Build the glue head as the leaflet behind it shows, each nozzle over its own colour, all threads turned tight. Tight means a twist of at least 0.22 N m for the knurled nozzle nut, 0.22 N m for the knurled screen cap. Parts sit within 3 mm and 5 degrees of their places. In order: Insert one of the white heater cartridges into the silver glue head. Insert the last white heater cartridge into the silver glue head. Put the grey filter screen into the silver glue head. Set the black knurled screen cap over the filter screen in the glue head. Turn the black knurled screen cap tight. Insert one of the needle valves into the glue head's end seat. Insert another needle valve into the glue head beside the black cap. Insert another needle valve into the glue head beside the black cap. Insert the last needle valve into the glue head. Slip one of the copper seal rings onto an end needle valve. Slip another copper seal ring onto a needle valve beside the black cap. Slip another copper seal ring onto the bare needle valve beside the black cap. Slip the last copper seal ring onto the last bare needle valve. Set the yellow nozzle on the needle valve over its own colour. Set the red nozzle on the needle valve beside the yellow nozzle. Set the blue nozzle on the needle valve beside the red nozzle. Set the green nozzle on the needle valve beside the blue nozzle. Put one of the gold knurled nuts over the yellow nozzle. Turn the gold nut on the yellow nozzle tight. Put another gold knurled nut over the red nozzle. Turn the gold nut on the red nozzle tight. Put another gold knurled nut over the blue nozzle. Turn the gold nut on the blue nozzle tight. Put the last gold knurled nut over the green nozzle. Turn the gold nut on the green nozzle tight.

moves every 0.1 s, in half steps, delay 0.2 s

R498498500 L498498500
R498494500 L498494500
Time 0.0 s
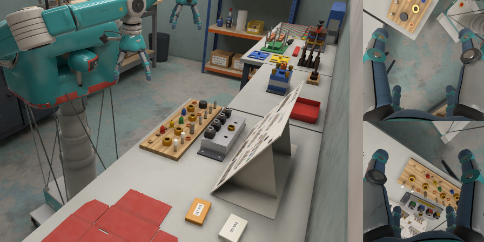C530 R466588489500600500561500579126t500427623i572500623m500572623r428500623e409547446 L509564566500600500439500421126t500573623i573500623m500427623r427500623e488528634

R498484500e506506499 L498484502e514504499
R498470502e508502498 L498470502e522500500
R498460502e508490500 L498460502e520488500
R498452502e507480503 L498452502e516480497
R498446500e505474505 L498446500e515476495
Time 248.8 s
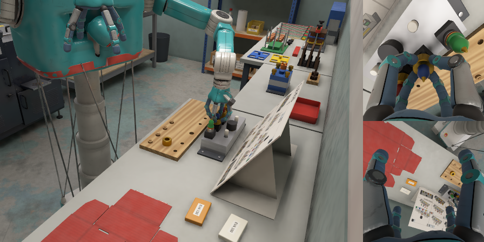C530 R457546423500600500567500574126t500427623i572500623m500572623r428500623e391512399 L543632494500600500437500422028t500521623i521500623m500480623r480500623e543561565

L500496500500610498500t500486493i478501488m501521489r520501489
L498496500500586498500t500488495i482501491m501517492r517501492
L498496500500558500500t500487494i480501490m501518491r518501491
L498496500500544500500t500488494i481501491m501517492r517501492
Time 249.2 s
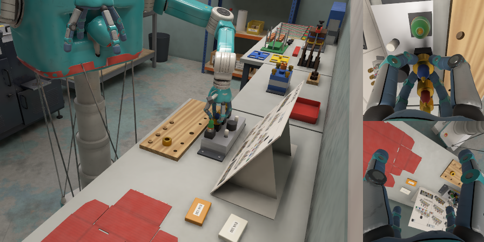C530 R457546423500600500567500574126t500427623i572500623m500572623r428500623e391512399 L543632494500600500401500483027t500520622i521500623m500480623r480500622e543559564

L498496500500542500500i481501491m501517492r517501492
L498496500500542500500i481501491m501517492r517501492
L498496500500542500500t500486493i479501489m501520490r519501490
L498496500500542500500t500484492i477501487m501522488r522501488
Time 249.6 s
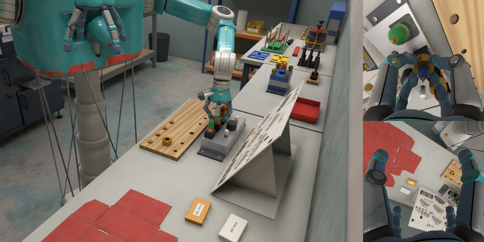C530 R457546423500600500567500574126t500427623i572500623m500572623r428500623e391512399 L543632494500600500403500525028t500521622i521500623m500480623r480500623e544558564

L498496500500542500500t500483491i474501486m501524487r524501487
L498496500500542500500i475501486m501524487r524501487
L498496500500542500500i475501486m501524487r524501486
L498496500500542500500i475501486m501524487r524501486
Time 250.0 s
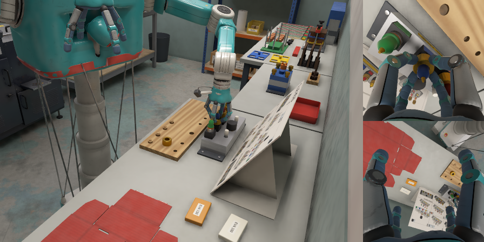C530 R457546423500600500567500574126t500427623i572500623m500572623r428500623e391512399 L543632494500600500414500550027t500520622i520500623m500480623r480500622e544557563

L498496500500540500500
L498496500500532500500
L498496502500522500500
L498496502500516500500
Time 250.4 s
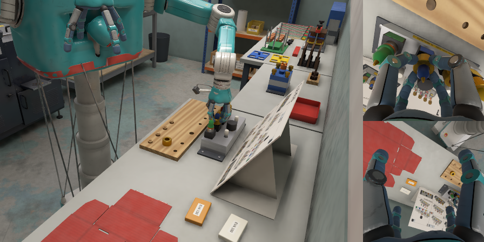C530 R457546423500600500567500574126t500427623i572500623m500572623r428500623e391512399 L543633494500600500435500576027t500520622i520500623m500480622r480500622e544556563

L498496502500514500500i475501486m501523487r524501487
L498496502500516500500
L498496502500498500500i475501486m501523487r524501487
Li475501486m501523487r524501487
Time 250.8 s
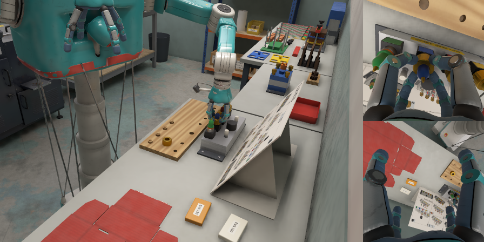C530 R457546423500600500567500574126t500427623i572500623m500572623r428500623e391512399 L543633494500600500443500582027t500520622i520500623m500480622r480500622e544556563

Li475501486m501523487r524501487
Li475501486m501523487r524501487
Li475501486m501523487r524501487
Lt500487494i480501490m501518491r518501491
Lt500495498i493500497m500507497r507500497
Lt500501500i501500500m500499500r499500500
Lt500502500i502500500m500498500r498500500
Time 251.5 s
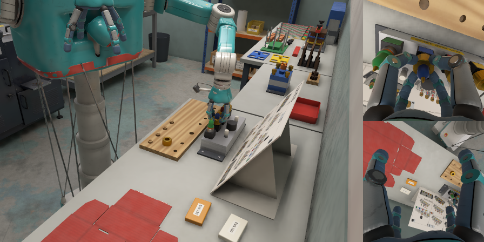C530 R457546423500600500567500574126t500427623i572500623m500572623r428500623e391512399 L543632494500600500441499581027t500521622i520500623m500480623r480500622e544556563

L498494500t500503500i503500500m500497500r497500500
L498480500t500503500
L498460500500500498500t500503500i503500500m500497500r497500500
L498434502500494498500t500504500i505500500m500495500r495500500
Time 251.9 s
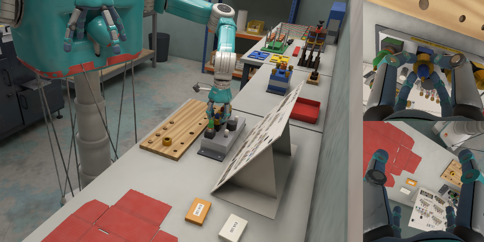C530 R457546423500600500567500574126t500427623i572500623m500572623r428500623e391512399 L543631494500600500442499581034t500524623i524500623m500476623r477500623e544555563

L494418500500486500500t500504500
L482418495500476500500
L463432488500466500500i502500500m500498500r498500500
L443458481500456500500
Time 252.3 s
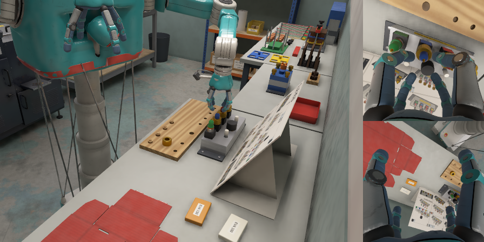C530 R457546423500600500567500574126t500427623i572500623m500572623r428500623e391512399 L541616494500600500434500575043t500528623i528500623m500472623r472500623e545547564

L424484474500448500500
L414510471500442500500
L412528471500438500500
L416542472500436500500
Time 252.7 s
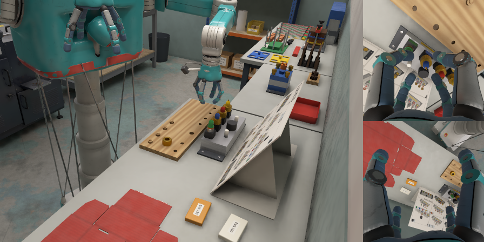C530 R457546423500600500567500574126t500427623i572500623m500572623r428500623e391512399 L527612488500600500411500546044t500529623i529500623m500471623r471500623e544548557

L420550472498438500500
L424558474498440500500
L429562476498444500500
L437566477500450500500
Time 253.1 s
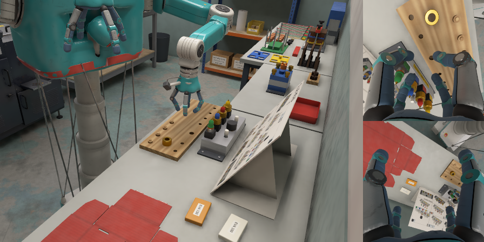C530 R457546423500600500567500574126t500427623i572500623m500572623r428500623e391512399 L509623482501600500400501502044t500529623i529500623m500471623r471500623e539557547

L447564481500458500500
L463556490498470500500
L482540495498482500500
L494522498
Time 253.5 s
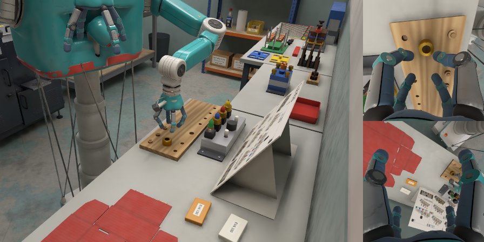C530 R457546423500600500567500574126t500427623i572500623m500572623r428500623e391512399 L499635478500600501404501474044t500529623i529500623m500471623r471500623e534566540

L496506500500498500500
hold
L500496502
hold
hold
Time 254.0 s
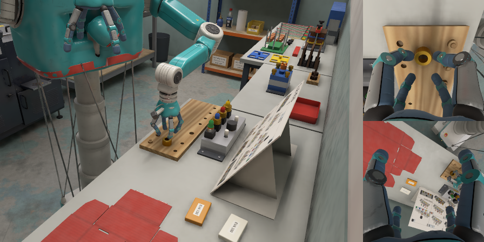C530 R457546423500600500567500574126t500427623i572500623m500572623r428500623e391512399 L497640478500600500405500468044t500529623i529500623m500471623r471500623e531570539

L500496500
hold
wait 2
L500514502
L500530502500498502500t500497500i496500500m500504500r503500500
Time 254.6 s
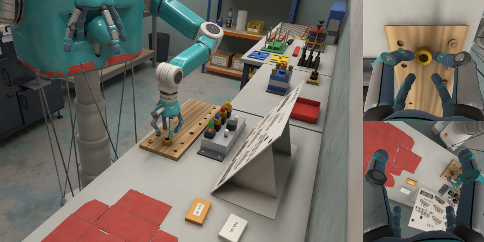C530 R457546423500600500567500574126t500427623i572500623m500572623r428500623e391512399 L497640478500600500405500468044t500529623i529500623m500471623r471500623e531570539

L498536502t500496500i495500500r504500500
L498532500i495500500m500505500
L496518500t500496500i495500500m500505500r504500500
L498504502t500496500i495500500m500505500r504500500
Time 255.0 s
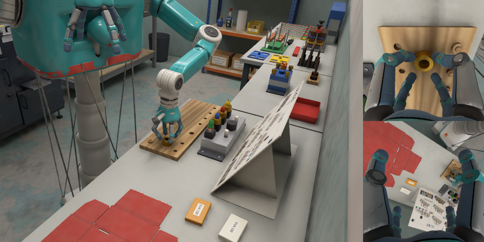C530 R457546423500600500567500574126t500427623i572500623m500572623r428500623e391512399 L497647478499600500405499467038t500525623i525500623m500475623r474500623e530574540

Lt500496500i495500500m500505500r504500500
Lt500496500i495500500m500505500r504500500
Lt500501500i500500499m500499500r504500500
Lt500497499i494500498m500505498r504500499
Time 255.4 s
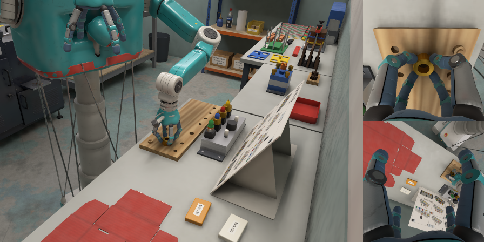C530 R457546423500600500567500574126t500427623i572500623m500572623r428500623e391512399 L497648478499600500405499467031t500522623i522500624m500478623r477500623e529574540

L500496500500492498500t500492496i487500494m500513494r511500495
L500488500500454500500t500487494i481500491m500518491r516500492
L502476500498412500500m500517492
L510464503498390500500t500489496i483500492
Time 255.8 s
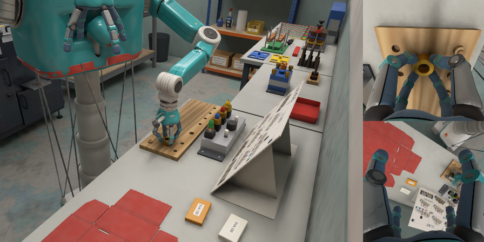C530 R457546423500600500567500574126t500427623i572500623m500572623r428500623e391512399 L497647478500600500411500455028t500521622i521500623m500480623r479500623e529575540

L520454503500386500500t500488495i481500491m500518492r517500492
L530448504500386500500i480500490m500519491r518500491
L540446504500386500500t500487494e507506524
L546448506500388500500
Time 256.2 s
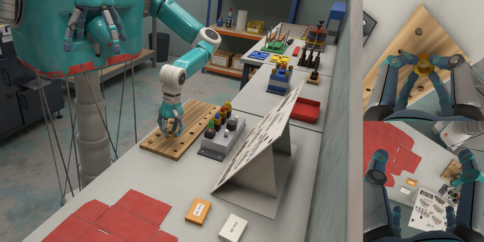C530 R457546423500600500567500574126t500427623i572500623m500572623r428500623e391512399 L501640478500600500463500407028t500521623i520500623m500480623r479500622e530576543

L548450505500388502500
L552452505500386500500
L554454505500386500500
L556458507500386500500
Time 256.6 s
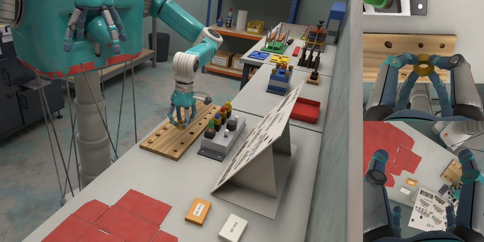C530 R457546423500600500567500574126t500427623i572500623m500572623r428500623e391512399 L513628479500600500554500416028t500521623i520500623m500480623r479500622e532576549

L558460507500386500500
L560464507500386500500e509490510
L558468505500388500500e510484507
L552476505500388500500e508490506
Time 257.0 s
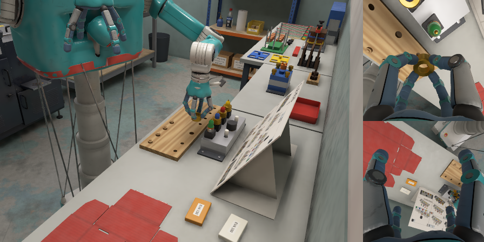C530 R457546423500600500567500574126t500427623i572500623m500572623r428500623e391512399 L524621480500600500597500474028t500521623i520500623m500480623r479500622e533576551

L544486504500388500500e508488506
L530498502500388500500e502498504
L516506501500394500500
L506508504500432500500
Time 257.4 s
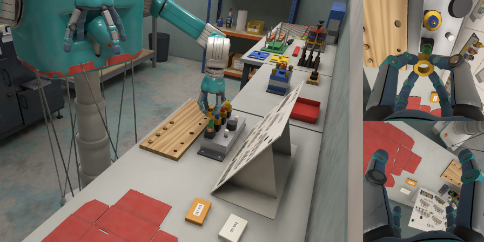C530 R457546423500600500567500574126t500427623i572500623m500572623r428500623e391512399 L535617481500600500584500554028t500521623i520500623m500480623r479500622e535573552

hold
hold
L498496500500500500500
hold
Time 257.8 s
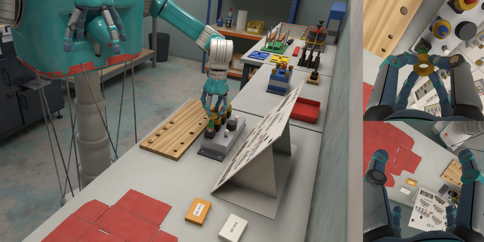C530 R457546423500600500567500574126t500427623i572500623m500572623r428500623e391512399 L536619481500600500556500583028t500521623i520500623m500480623r479500622e534575552

hold
L496502502
L496508500
L496514500
L498518502i481500491
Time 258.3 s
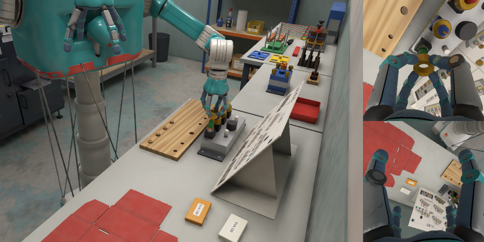C530 R457546423500600500567500574126t500427623i572500623m500572623r428500623e391512399 L536620481500600500556500583028t500521623i520500623m500480623r479500622e534576552

L498524502
L498526500
L498528500
L498526500
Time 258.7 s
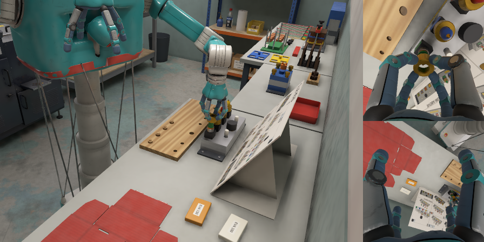C530 R457546423500600500567500574126t500427623i572500623m500572623r428500623e391512399 L536624481500600500556500583028t500521623i520500623m500480623r479500622e533577553

L498522502
L498514502
L498506500
hold
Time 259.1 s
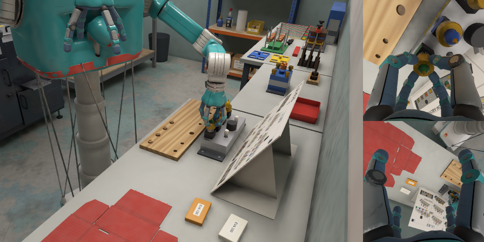C530 R457546423500600500567500574126t500427623i572500623m500572623r428500623e391512399 L536631481500600500556500583028t500521623i520500623m500480623r479500622e532580553

hold
L498498502498550500500t500485493i479501490m500520490r520501490
L498498502498598500500t500485492i478501489m500521489r521501489
L498498502500620498500i478501489r521501489
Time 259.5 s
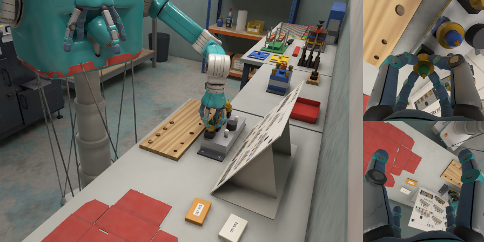C530 R457546423500600500567500574126t500427623i572500623m500572623r428500623e391512399 L536631481500600500567500575028t500521623i520500623m500480622r479500622e532579553

L498498502500620498500i478501489r521501489
L498498502500622498500
L500498502500622498500
L500498502500622500500
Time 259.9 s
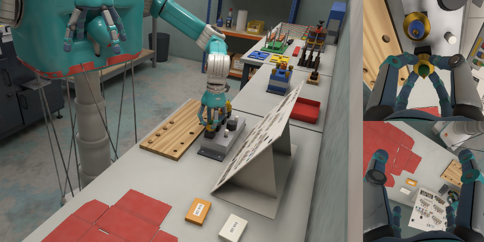C530 R457546423500600500567500574126t500427623i572500623m500572623r428500623e391512399 L536631481500600499600500507027t500521622i520500623m500480622r479500622e535575553

L500498502500622500500
L500498502500622498500
L498498502500622498500
L500498500500622498500
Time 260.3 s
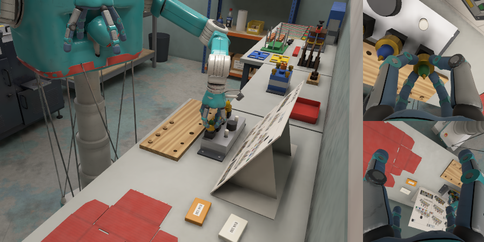C530 R457546423500600500567500574126t500427623i572500623m500572623r428500623e391512399 L536631481500600499559500419027t500521622i520500623m500480622r479500622e538568553

L500498500500622498500
L500498500500620498500
L500498500500620500500
L500498500500622500500
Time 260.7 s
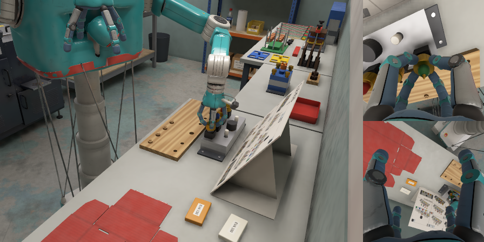C530 R457546423500600500567500574126t500427623i572500623m500572623r428500623e391512399 L536631481500600500474500404027t500520622i520500623m500480622r479500622e539564552

L500498500500622498500
L498498500500622498500
L498498500500622500500
L498498500500622500500
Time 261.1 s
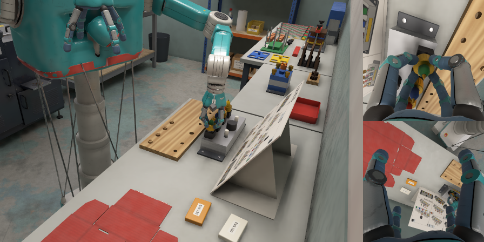C530 R457546423500600500567500574126t500427623i572500623m500572623r428500623e391512399 L536631481500600500413500450027t500521622i520500623m500480622r479500622e540561551

L498498500500622500500
L498498500500622498500
L498498500500622498500t500489495i483501493m500516493r517501492
L498498500500622500500t500496499i494500498m500506498r506500498
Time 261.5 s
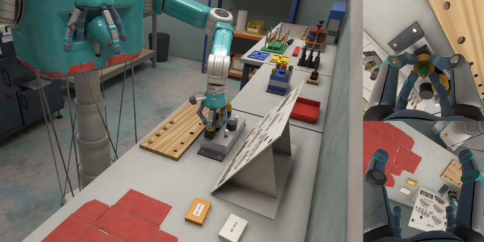C530 R457546423500600500567500574126t500427623i572500623m500572623r428500623e391512399 L536631481500600500407500537027t500521622i520500623m500480622r479500622e540558551

L498498500500614500500t500501500i501500500m500499500r499500500
L498500500500572500500t500502500i502500500m500498500r498500500
L498500502500526500500t500503500i503500500m500497500r497500500
hold
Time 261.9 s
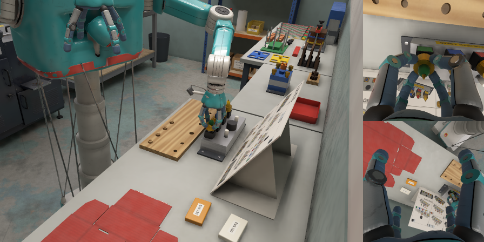C530 R457546423500600500567500574126t500427623i572500623m500572623r428500623e391512399 L536631481500600499465500594030t500522623i521500623m500479623r478500623e541556550

hold
L500494502500450500500i503500500m500498500r499500500
L500494502500402500500t500501500m500498500r499500500e498514504
L500496502500380500500m500498500r499500500
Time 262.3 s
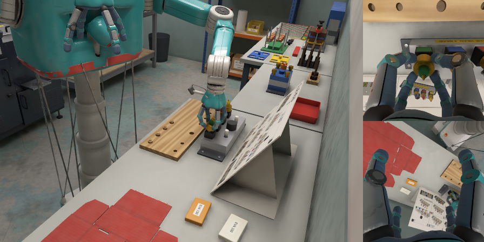C530 R457546423500600500567500574126t500427623i572500623m500572623r428500623e391512399 L536631481500600499457500590035t500525623i524500623m500476623r475500623e541556550

L498498500500378500500t500501500m500498500r499500500
L498496500500378500500
L498496500500378500500r499500500
L498496502500380500500
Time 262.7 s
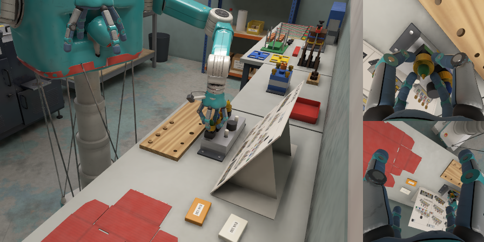C530 R457546423500600500567500574126t500427623i572500623m500572623r428500623e391512399 L536631481500600500403500523039t500526623i526500623m500474623r474500623e540559551

L498498502498380500500
L498498502498378500500
L500498502500378500500
L498496502500380502500
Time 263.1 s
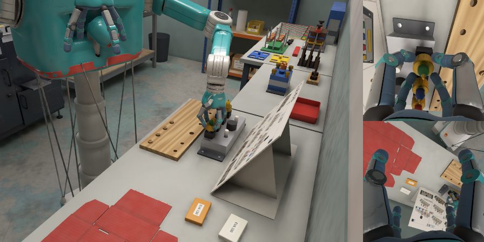C530 R457546423500600500567500574126t500427623i572500623m500572623r428500623e391512399 L536631481500600500421500439039t500526623i526500623m500474623r474500623e540562552

L498498500498378502500
L498498500500378500500e492524504
L498498502500380500500
L498498502500380500500
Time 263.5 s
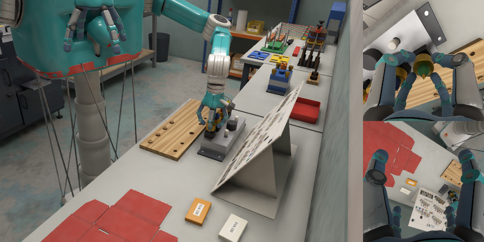C530 R457546423500600500567500574126t500427623i572500623m500572623r428500623e391512399 L536631481500600500499500400039t500526623i526500623m500474623r474500623e539566552

L500496500500378500500
L500496500500378500500
L498498502498380500500
L498498502498380500500
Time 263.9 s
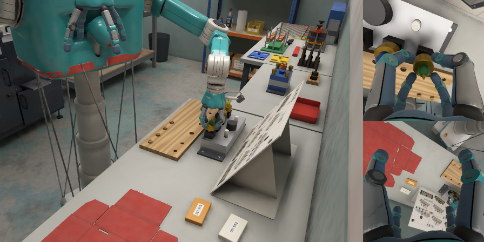C530 R457546423500600500567500574126t500427623i572500623m500572623r428500623e391512399 L536631481500600500577500437039t500526623i526500623m500474623r474500623e537570553

L498496500500378502500
L498496500500378502500e484528499
L500496500500378500500t500497500i495500500m500504500r503500500
L500498502500378500500t500496500m500505500r504500500
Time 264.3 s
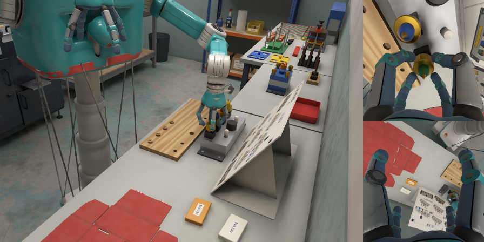C530 R457546423500600500567500574126t500427623i572500623m500572623r428500623e391512399 L536631481500600500598500521039t500526623i526500623m500474623r474500623e535575553

L498498502500388500500t500496500i494500500r504500500
L498498500500430500500t500496500i494500499m500505500r504500500
L500498500498472500500t500496500i499500499m500501500r504500500
L500496500t500499500i498500499r501500500
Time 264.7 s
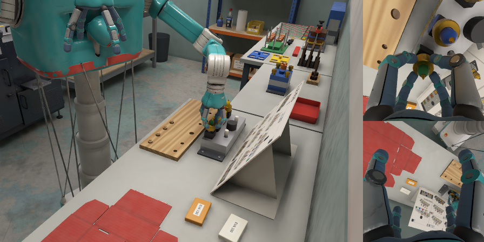C530 R457546423500600500567500574126t500427623i572500623m500572623r428500623e391512399 L536631481500600500558500582031t500522623i522500624m500478623r477500623e532579553

L500496500500500500500t500494497i489500495m500509496r508500496
Lt500490495i481500492m500517492r515500493
L498498500500510500500t500489495i481500491m500518492r515500493
L498496500500550500500m500516493
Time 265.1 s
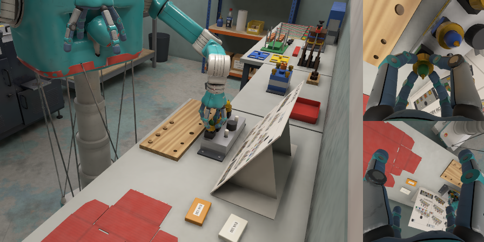C530 R457546423500600500567500574126t500427623i572500623m500572623r428500623e391512399 L536631481500600500556500583029t500521623i521500623m500479623r479500622e532579553

L498496500500594498500i482500492
L498496500500616498500
L498496502500622500500t500489495m500516492r515500493
L498498502500622500500t500490495m500515493r514500494
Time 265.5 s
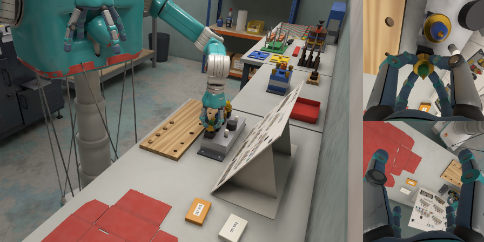C530 R457546423500600500567500574126t500427623i572500623m500572623r428500623e391512399 L536631481500600500587500549028t500521623i521500623m500479623r479500622e533577553

L498498500500620498500i483500492
L498496500500622498500
L498496502500622500500
L498498500500622500500
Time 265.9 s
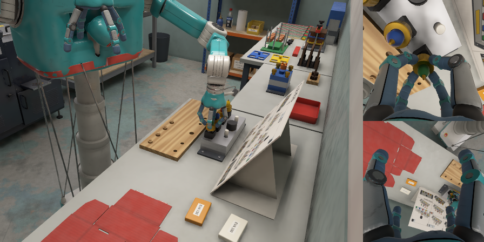C530 R457546423500600500567500574126t500427623i572500623m500572623r428500623e391512399 L536631481500600500588499453028t500521622i521500623m500479622r479500622e537570553

L498496500500622498500
L498496500500622498500
L498498500500622498500m501515493
L498496500500622500500m501515493
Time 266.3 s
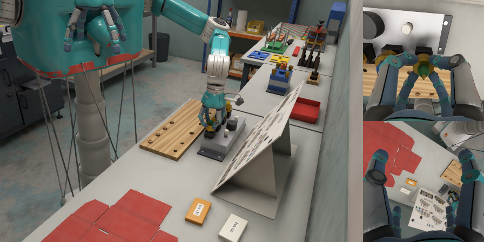C530 R457546423500600500567500574126t500427623i572500623m500572623r428500623e391512399 L536631481500600500518500402028t500520622i521500623m500479623r479500622e538566552

L498496500500620500500m501515493
L498496500500622500500m501516493
L498496500500622498500m501516493
L498496500500622498500m501516493e502492498
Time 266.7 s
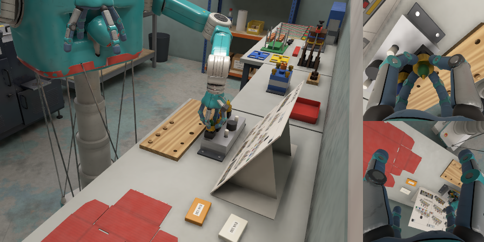C530 R457546423500600500567500574126t500427623i572500623m500572623r428500623e391512399 L536631481500600500434500425028t500520622i520500623m500479623r479500622e540562552

L500496500500622498500t500489495i481500491m501518492r516500493
L500496500500622500500t500490496i483500492m501516493r514500494
L500496502500620500500m501515493
L500496502500620498500t500488495i481500491m501518492r517500492
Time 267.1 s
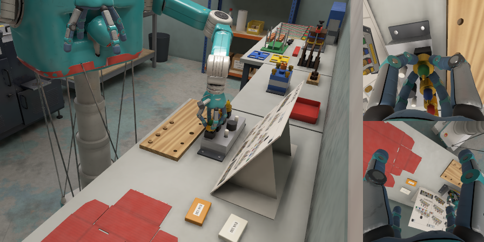C530 R457546423500600500567500574126t500427623i572500623m500572623r428500623e391512399 L536631481500600500400500505028t500520622i520500623m500479623r479500622e540560551

L500496502500622498500t500492497i487500495m501512495r511500495
L500496502502622498500t500497499i496500499m500504499r504500499
L498498502502614500500t500501500i501500500m500499500r499500500
L498498500500572500500t500502500i501500499m500498500r498500500
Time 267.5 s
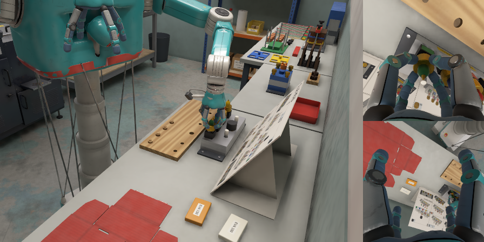C530 R457546423500600500567500574126t500427623i572500623m500572623r428500623e391512399 L536631481500600499432501573028t500521623i521500623m500479623r479500622e541557551

L500498502500526500500t500503500i503500500m500497500r497500500
Li502500500r497500500
L498498502500500500500i502500500r498500500
L498498500500492500500
